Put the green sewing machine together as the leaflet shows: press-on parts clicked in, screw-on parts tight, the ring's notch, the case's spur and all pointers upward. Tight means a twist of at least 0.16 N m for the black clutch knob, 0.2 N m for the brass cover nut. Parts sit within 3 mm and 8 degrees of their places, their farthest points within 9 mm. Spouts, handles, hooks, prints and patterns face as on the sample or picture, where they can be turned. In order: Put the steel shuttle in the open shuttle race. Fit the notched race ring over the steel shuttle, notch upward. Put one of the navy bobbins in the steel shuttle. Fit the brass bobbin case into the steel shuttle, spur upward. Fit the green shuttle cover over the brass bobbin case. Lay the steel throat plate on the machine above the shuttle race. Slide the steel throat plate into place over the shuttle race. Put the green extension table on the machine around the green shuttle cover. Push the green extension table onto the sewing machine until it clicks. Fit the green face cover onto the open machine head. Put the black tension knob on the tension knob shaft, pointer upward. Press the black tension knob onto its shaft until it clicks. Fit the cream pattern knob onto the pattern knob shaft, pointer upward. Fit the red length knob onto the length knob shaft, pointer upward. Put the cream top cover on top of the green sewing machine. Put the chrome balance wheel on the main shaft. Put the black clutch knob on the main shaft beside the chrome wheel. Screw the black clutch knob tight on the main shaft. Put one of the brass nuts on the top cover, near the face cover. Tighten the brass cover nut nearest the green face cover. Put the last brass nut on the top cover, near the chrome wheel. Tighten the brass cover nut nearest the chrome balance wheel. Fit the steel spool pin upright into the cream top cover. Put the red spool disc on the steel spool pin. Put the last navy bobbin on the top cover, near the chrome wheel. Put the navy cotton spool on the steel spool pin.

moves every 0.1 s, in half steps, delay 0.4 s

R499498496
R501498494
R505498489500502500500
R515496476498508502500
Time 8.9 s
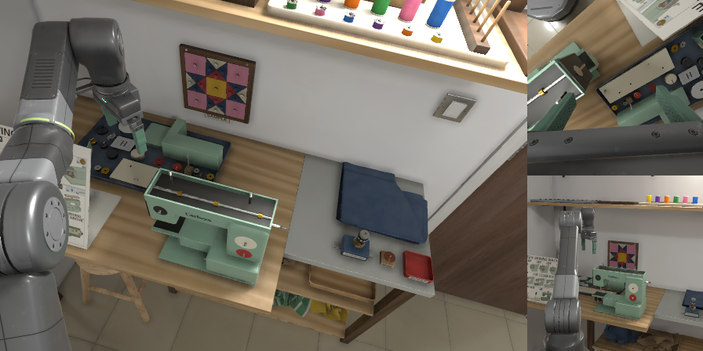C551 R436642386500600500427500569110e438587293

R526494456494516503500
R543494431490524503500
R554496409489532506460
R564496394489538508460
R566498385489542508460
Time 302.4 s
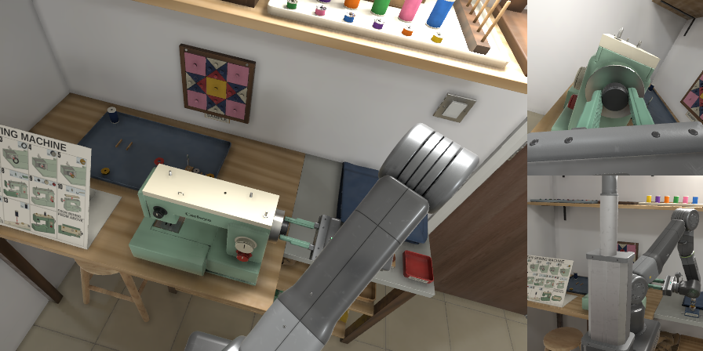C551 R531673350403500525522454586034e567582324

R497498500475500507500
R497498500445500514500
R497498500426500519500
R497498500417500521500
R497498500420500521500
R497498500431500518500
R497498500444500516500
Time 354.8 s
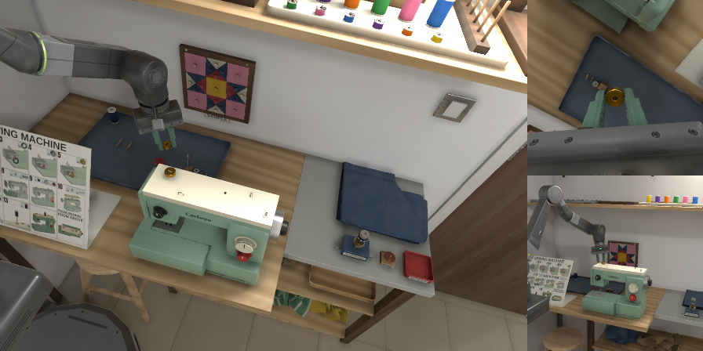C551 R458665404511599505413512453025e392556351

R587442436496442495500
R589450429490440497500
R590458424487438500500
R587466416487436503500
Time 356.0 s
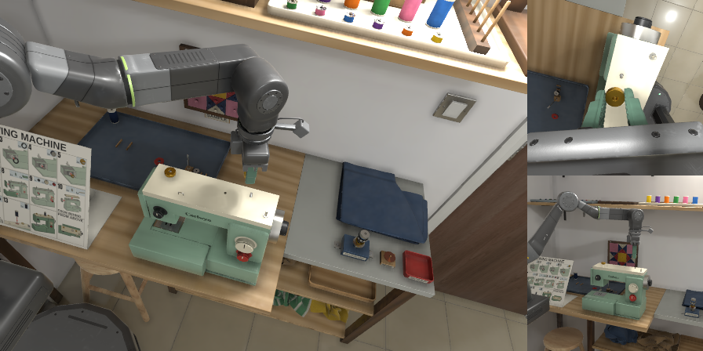C551 R509642362500600501512501401025e419565337

hold
hold
hold
hold
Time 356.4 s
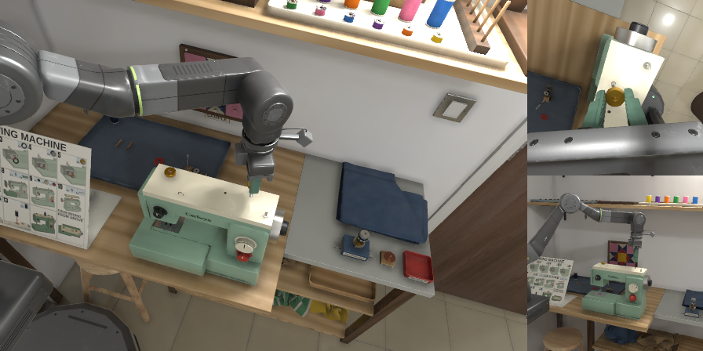C551 R510646359500600500515500401025e422567336

R494498499500498500500
hold
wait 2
R497500500
R498504501
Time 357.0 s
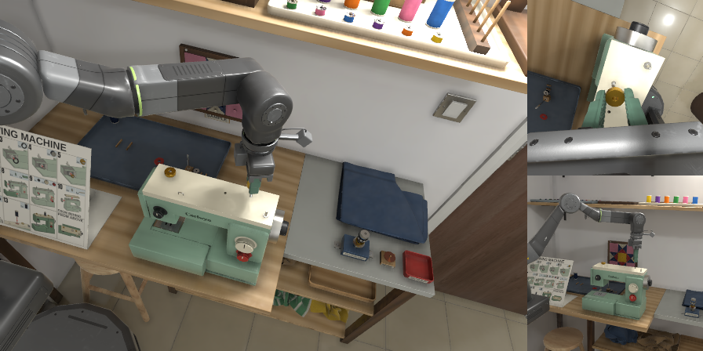C551 R510646360500600500516500401025e422567336

R498508501
R498510501
R498508501499500498500
R497508500
R497510500
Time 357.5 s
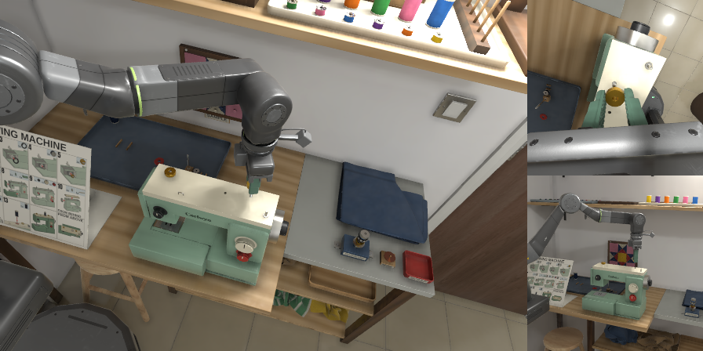C551 R510647360500600500516500401025e423567337

R499510498
R499508498
R496508498
R496506498
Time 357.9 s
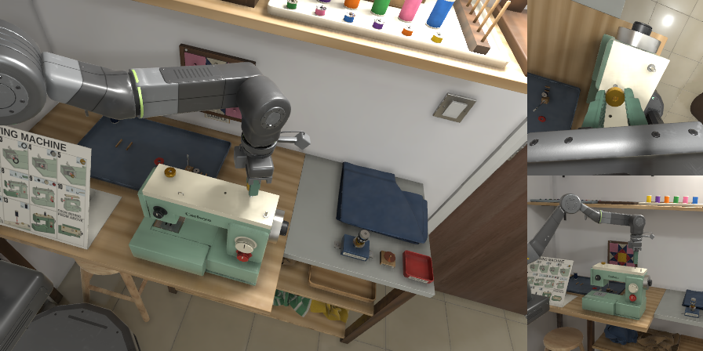C551 R510650360501600499516499401025e423568337

hold
R499502498
hold
R496502498
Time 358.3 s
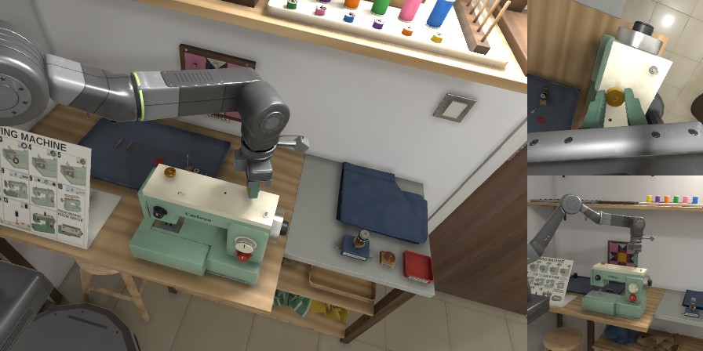C551 R510652360501600499516499401025e423568337

R496502498
R497502500
R499504498
R499506498
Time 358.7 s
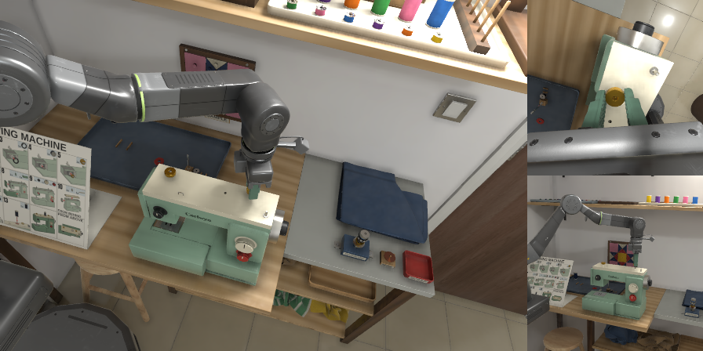C551 R510652360501600499516499401025e423569337

R496506498
R496504498
R497502500
R499502498
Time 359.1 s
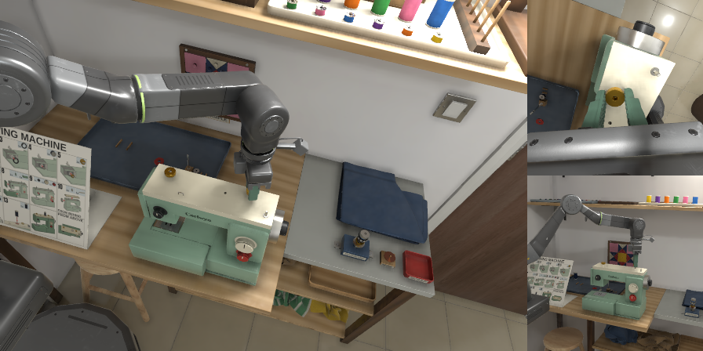C551 R510654360501600499516499401025e424569338

hold
R497500500
R497500500
hold
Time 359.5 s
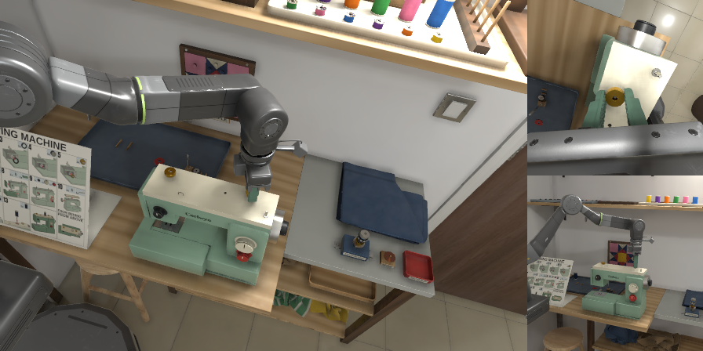C551 R510655360501600499516499401025e424569338

hold
R497500500500534500500
R497500500500570500500
R497498500502594499500
R497498500502608499500
R497500500500614500500
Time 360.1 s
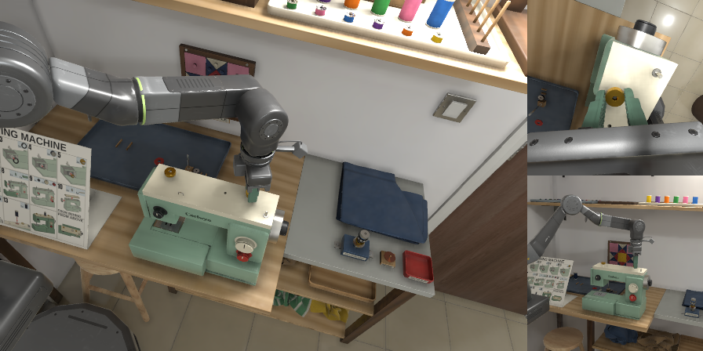C551 R510655360500600499507499400025e424569338

R497500500502616499500
R497498500502616499500
R497498500500616500500
R496498498500614500500
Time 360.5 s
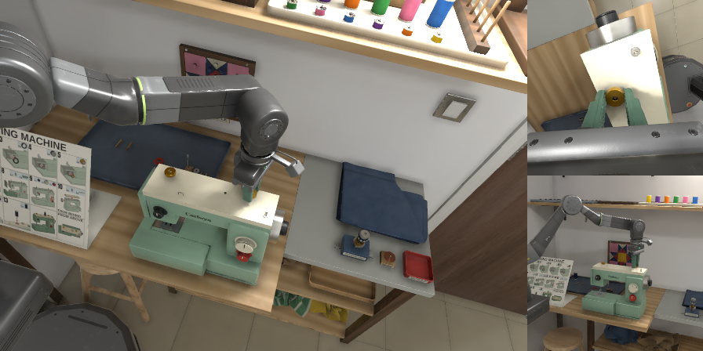C551 R510655360500600499444500417025e424569338

R496498498502614499500
R496498498502616499500
R496498498500616500500
R496498498500616500500
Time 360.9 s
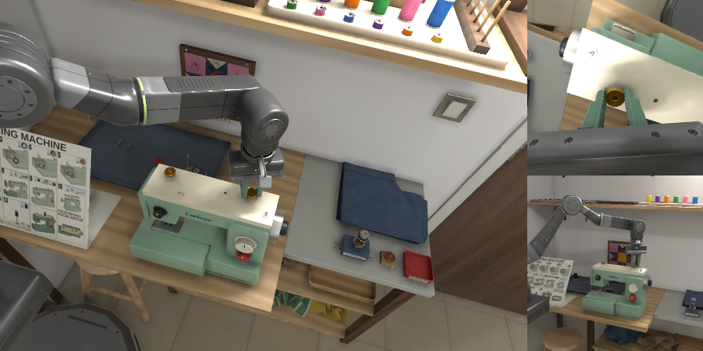C551 R510655360500600500400500499025e424569338

R496498498500616500500
R496498498500616500500
R496498498500616500500
R496498498500616500500
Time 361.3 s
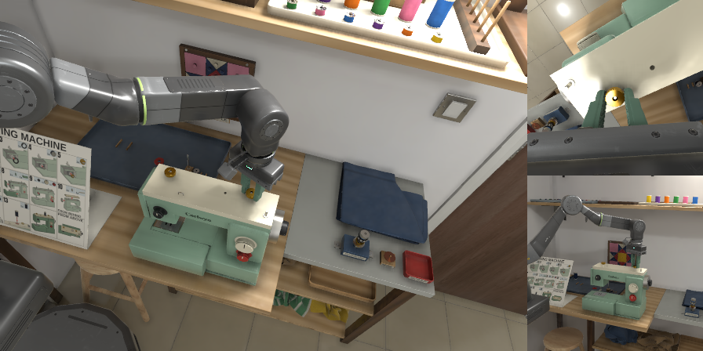C551 R510655360500600500427500568025e424569338

R494498499500614500500
R494498499500614500500
R494498499500616500500
R496498501500616500500
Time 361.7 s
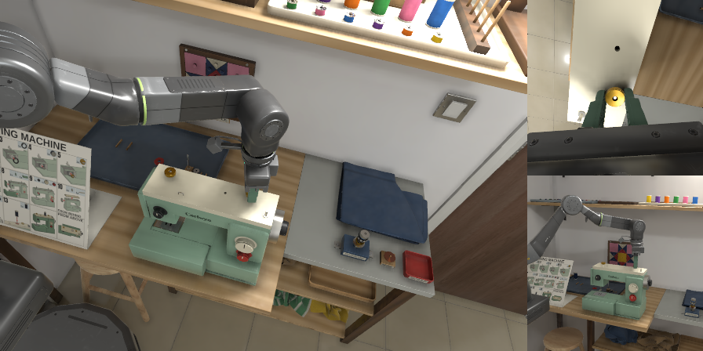C551 R510655360500600500505500600025e424569338

R496498501500616500500
R496498501500616500500
R497498500500616500500
R497498500500614500500
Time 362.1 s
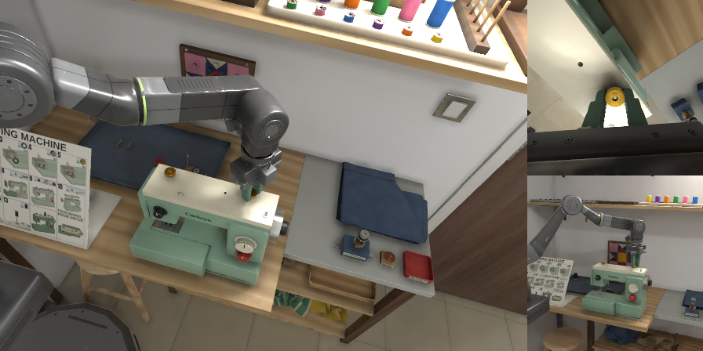C551 R510655360500600500579500561025e424569338

R497498500500612500500
R497498500499602498500
R497500500499584498510
R497500500500548500509
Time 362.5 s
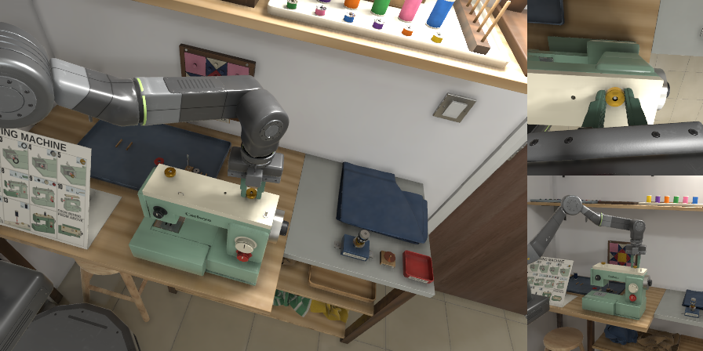C551 R510655360500600500595500470025e424569338

R497498500500516500500
hold
hold
hold
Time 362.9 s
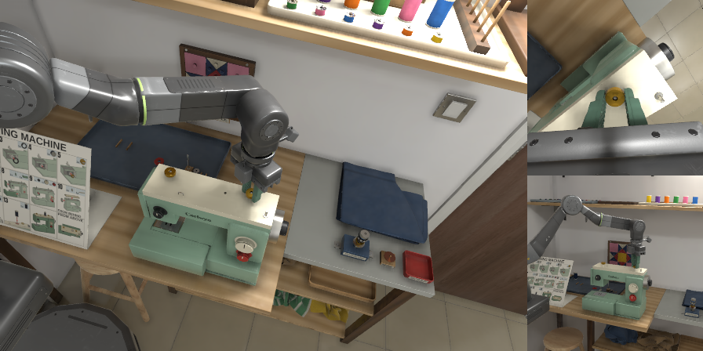C551 R510655360500600500563500422025e424569338

R496498498500494500500
R496498498500466500500
R497498500502434499500
R499498498502408499500
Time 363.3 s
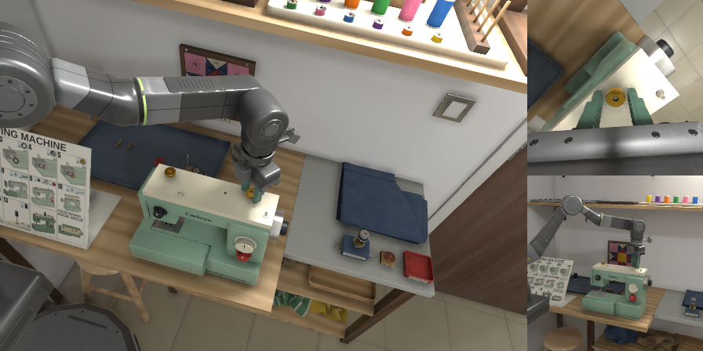C551 R510655360500600500561500421034e424569338

R499498498500392500500
R499498498500386500500
R497498500500386500500
R496498498500386500500
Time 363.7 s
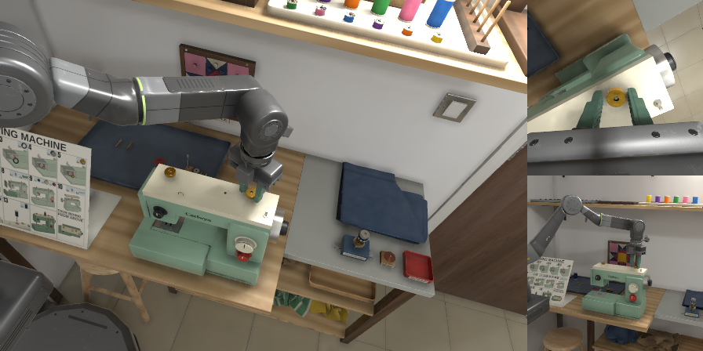C551 R510655361500600500584500446034e424569338

R496498498500384500500
R499498498500384500500
R499498498500384500500
R497498500500384500500
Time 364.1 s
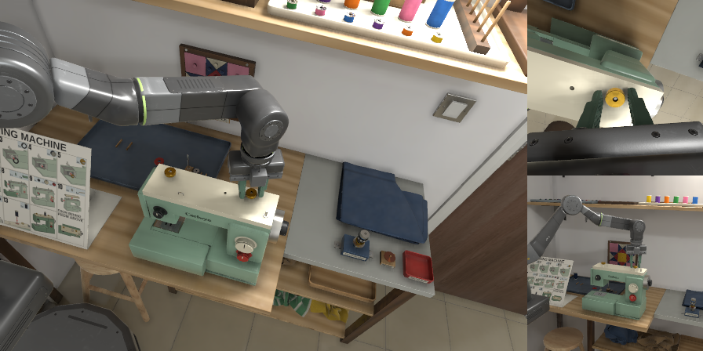C551 R510655360500600500596500527034e424569338

R496498498500384500500
R496498498499384498500
R499498498499386498500
R497498500500386500500
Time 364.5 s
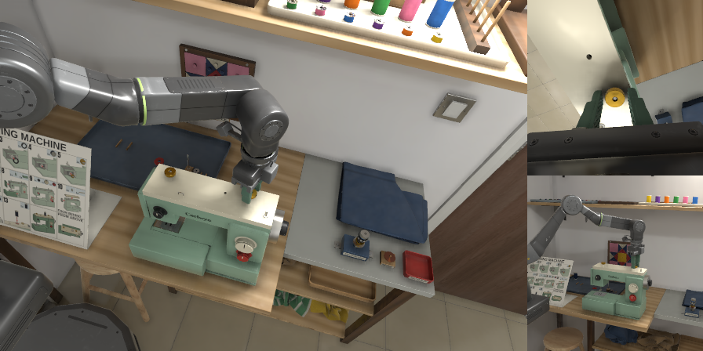C551 R510656360500600500532500595034e424569338

R497498500498384501500
R499498498500384500500
R499498498500384500500
R498498497500384500500
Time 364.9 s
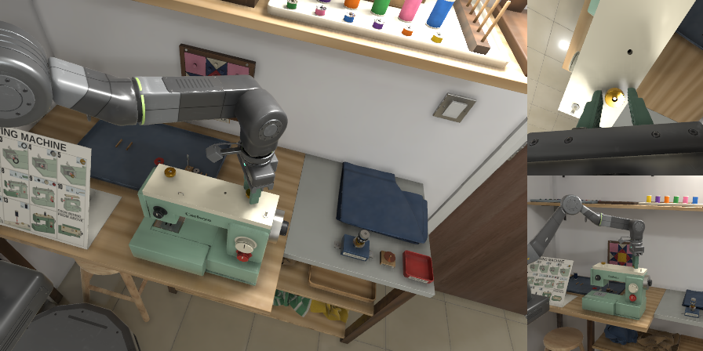C551 R510655360501600500458501591034e424569338

R496498498500384500500
R497498500500386500500
R497498500500386500500
R497498500500384500500
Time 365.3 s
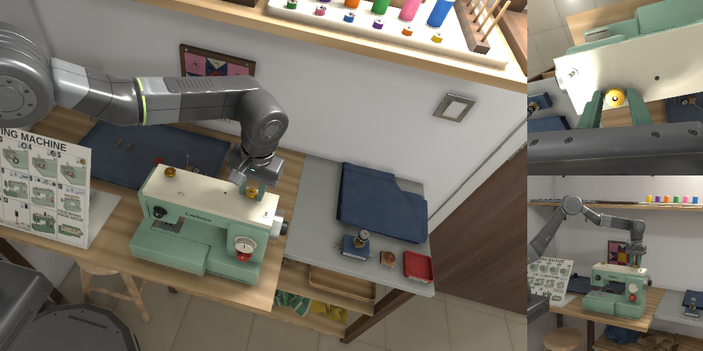C551 R510655360500600500404500527034e424569338

R496498498499384498500
R496498498499384498500
R497498500500386500500
R499498498500400500500
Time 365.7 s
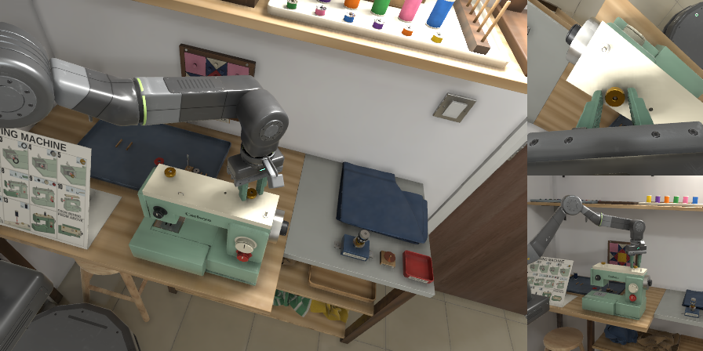C551 R510656360500600500417500444034e424569338

R499498498500418500492
R498498497500452500500
R499498498500484500500
R497498500500498500500
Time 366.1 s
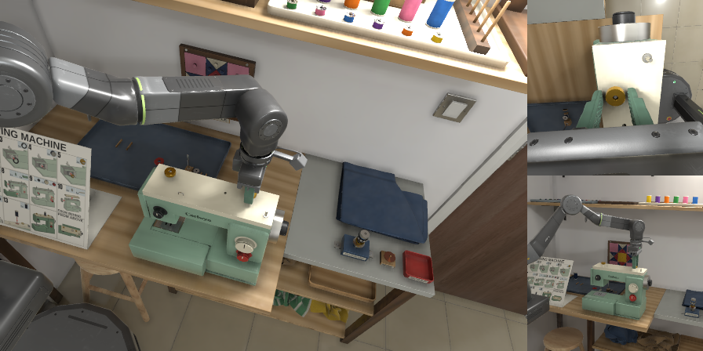C551 R510656360500600500495500400034e424569338

hold
R497498500500500500492
hold
hold
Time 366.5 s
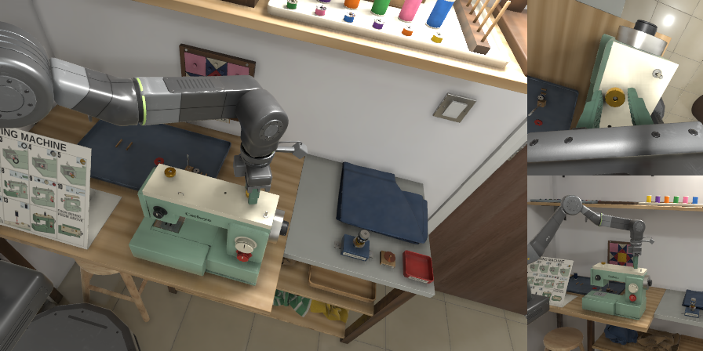C551 R510656360500600500517499401026e424569338

hold
R497498500500500500492
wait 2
R497498500500534500500
R497498500502570499500
R497498500502594499500
R497498500502608499500
